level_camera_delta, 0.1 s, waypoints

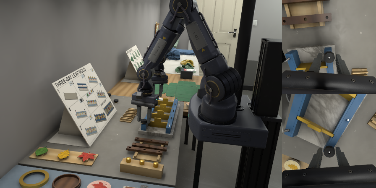R 110 502 1527, 0 100 0, -94 0 -35, 36. L 30 501 1156, 0 100 0, -92 0 38, 36. Base. Camera 570, 1 31 95, 100 -3 0

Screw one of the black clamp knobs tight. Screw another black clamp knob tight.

R500501500500445500464 L499500500500445500464 B500500500
